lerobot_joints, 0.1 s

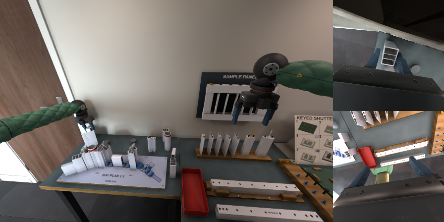R joints 111 65 -91 125 -73 99 -119, 595 -300 374, 0 0 -100, 0 -100 0, 110. L joints 82 63 -89 74 86 -74 16, 878 655 86, 15 1 -99, 8 -100 0, 46. Torso joints 610. Base. Camera 153 8 639, 89 6 -46, 7 -100 0
{"right_j1.pos": 110.7, "right_j2.pos": 64.6, "right_j3.pos": -90.8, "right_j4.pos": 124.6, "right_j5.pos": -72.8, "right_j6.pos": 99.4, "right_j7.pos": -118.6, "right_grip.pos": 100, "left_j1.pos": 82.1, "left_j2.pos": 63.3, "left_j3.pos": -89.3, "left_j4.pos": 74.0, "left_j5.pos": 85.9, "left_j6.pos": -73.9, "left_j7.pos": 15.7, "left_grip.pos": 42, "t1.pos": 610.1, "forward.pos": 0.0, "left.pos": 0.0, "turn_left.pos": 0.0}

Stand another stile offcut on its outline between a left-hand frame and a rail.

{"right_j1.pos": 110.7, "right_j2.pos": 64.5, "right_j3.pos": -90.8, "right_j4.pos": 124.6, "right_j5.pos": -72.8, "right_j6.pos": 99.4, "right_j7.pos": -118.6, "right_grip.pos": 100, "left_j1.pos": 82.0, "left_j2.pos": 63.4, "left_j3.pos": -89.2, "left_j4.pos": 74.2, "left_j5.pos": 85.9, "left_j6.pos": -73.6, "left_j7.pos": 15.8, "left_grip.pos": 24, "t1.pos": 610.1, "forward.pos": 0.0, "left.pos": 0.0, "turn_left.pos": 0.0}
